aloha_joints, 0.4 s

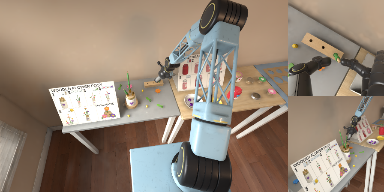R joints 21 55 16 103 -21 7 69, 798 -63 81, 33 11 -94, 47 -88 6, 25, tips 0 -25 158, 30 122 159, 0 23 160, -30 123 159. Torso joints 659. Base. Camera 12 193 980, 57 -8 -82, -13 -99 0
[0.361, 0.953, 0.282, 1.793, -0.371, 0.117, 1.203, 0.16, 0.000, -0.025, 0.158, 0.030, 0.122, 0.159, 0.000, 0.023, 0.160, -0.030, 0.123, 0.159, 0.659, 0.000, 0.000, 0.000]

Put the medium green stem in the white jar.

[0.330, 0.975, 0.267, 1.752, -0.363, 0.129, 1.209, 0.17, 0.000, -0.025, 0.157, 0.030, 0.125, 0.156, 0.000, 0.022, 0.160, -0.030, 0.125, 0.157, 0.659, 0.000, 0.000, 0.000]
